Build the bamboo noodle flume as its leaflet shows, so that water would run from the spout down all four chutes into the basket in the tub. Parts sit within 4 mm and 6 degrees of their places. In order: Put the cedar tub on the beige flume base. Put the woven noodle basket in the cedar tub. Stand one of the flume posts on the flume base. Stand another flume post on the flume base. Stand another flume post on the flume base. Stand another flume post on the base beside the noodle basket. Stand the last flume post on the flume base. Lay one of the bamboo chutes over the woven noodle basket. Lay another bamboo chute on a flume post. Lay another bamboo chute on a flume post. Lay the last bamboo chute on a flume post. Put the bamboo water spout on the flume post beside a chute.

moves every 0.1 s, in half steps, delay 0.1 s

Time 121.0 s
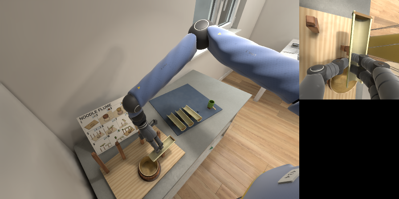C544 R498689341536591477560459431000t500489676i515510678m485509678e553554402

R498516499
R501512498
R501510498
R501508498
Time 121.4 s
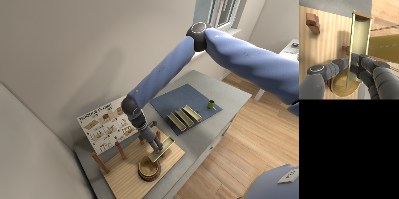C544 R497692341537590478560459431000t500489676i515510678m485509678e551556401

hold
hold
hold
R501504496
R501512496498498499500t500514494m500486494
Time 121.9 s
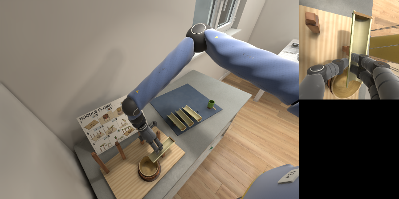C544 R497693341537590478560459431000t500489676i515510678m485509678e550557401

R501514496
R499510497
R499504497
hold
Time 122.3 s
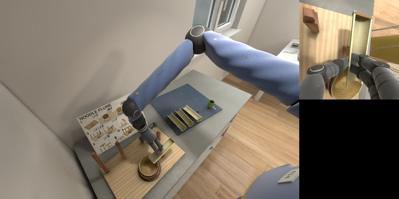C544 R498696341537590478560458432000t500489677i515510678m485509678e550560401

R501500496
hold
Rt500511495i500491496m500490495
Rt500504499i500497499m500496499
Rt500499500i500501500m500501500
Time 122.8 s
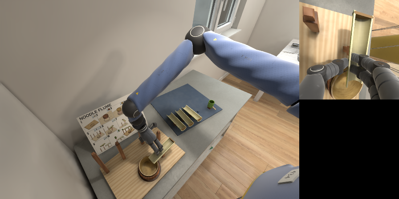C544 R498696341537590478560458432000t500489677i515510678m485509678e550560401

Rt500498500i500502500m500502500
Rt500497500i500503500m500503500
Rt500496500i500504500m500504500
Rt500488500i500511500m500512500
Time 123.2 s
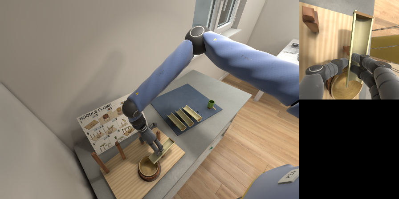C544 R498696341537590478560458432004t500486677i515513678m485512678e550560401

Rt500483500i500516500m500517500
Rt500487500
hold
hold
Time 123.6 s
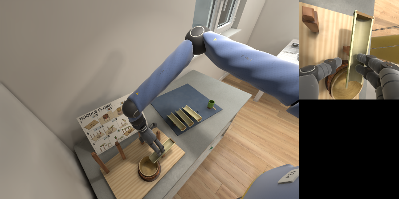C544 R498696341537590478560458432036t500470677i515528678m485528678e550560401

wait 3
R499496497
R496482499
R494464500
R489448500
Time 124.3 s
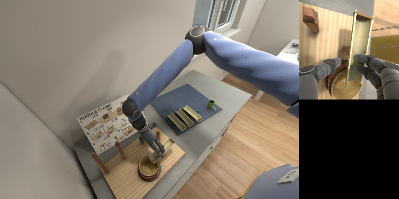C544 R497695341537590478560458432038t500469677i515530678m485530678e550559401

R490440503500502500500
R509442521504512500500
R533448543510524502500e566464536
R558462567513538505500e603474556
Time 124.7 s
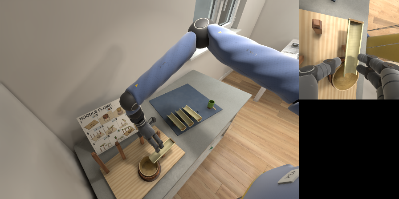C544 R497684343536591478558460429038t500469677i515530678m485530678e554552402

R574472582513546505500e629480566
R583482590513550505500e639482562
R583488590513552505500e644488555
R582492587511552504500e650502551
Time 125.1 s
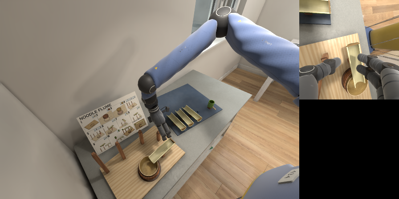C544 R511678360525594477534469411038t500469677i515530678m485530678e580546415

R582496587509552504500e653510544
R583500590509552505500e656516534
R583504590507552505500e658526529
R585508591504554506500e658532518
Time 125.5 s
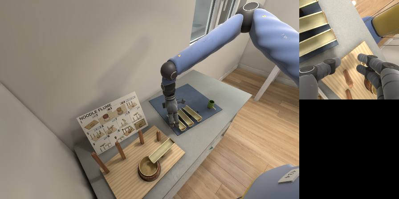C544 R528677379512596477498477403038t500469677i515530678m485530678e613547424

R587512591504554506500e660530508
R587514591502554505500e657534498
R586516593500556504500e652540490
R585522592498556506500e644544482
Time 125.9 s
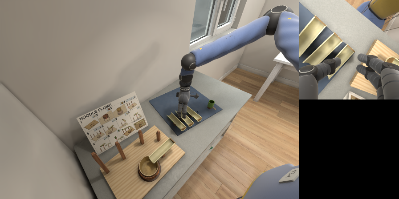C544 R547680399499597476460478411038t500469677i515530678m485530678e647553425

R585526591496554505500e635548477
R581530585494552504500e620546473
R575534578494550504500e603544471
R562540562494540504500e578536476
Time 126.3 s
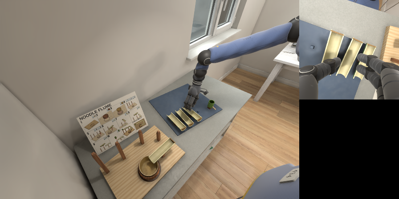C544 R564686419486596476429473434038t500469677i515530678m485530678e676562421

R547546546497530503500
R527544525499518502500
R509538505
R500522496
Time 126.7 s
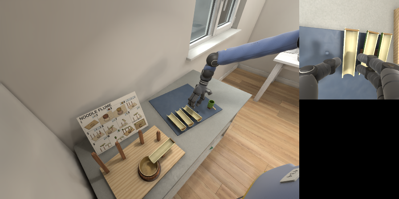C544 R575696429478595476417469454038t500469677i515530678m485530678e688569417

hold
hold
hold
hold
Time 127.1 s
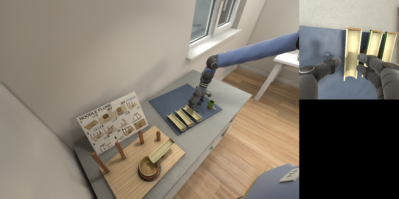C544 R575699429478595477417469454038t500469677i515530678m485530678e688570417

R499498497
hold
R498498499
R498498499
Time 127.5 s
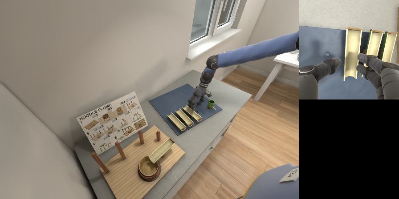C544 R575699429478595477417469454038t500469677i515530678m485530678e688570417

hold
hold
R500514494t500503500i500497500m500498500
R500534489497500501500t500506500i500494500m500494500
R500544489t500506500
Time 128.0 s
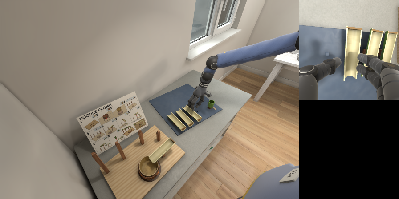C544 R574701429478595477417469454037t500469677i515529678m485529678e687571417

R499542491t500506500i500494500m500494500
R500534494t500506500i500494500m500494500e485510505
R500524494t500506500i500494500m500494500e490504505
R500510496t500506500i500494500m500494500e495504502
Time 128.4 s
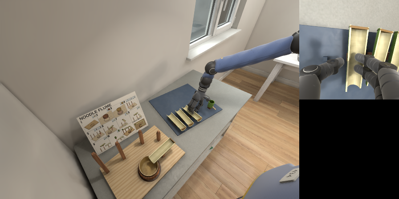C544 R574710428477594475417468454022t500477677i515522679m485522678e685575418

R500502496t500506500i500494500m500494500e502508501
Rt500506500i500494500m500494500
Rt500506500i500494500m500494500
Rt500506500i500494500m500494500
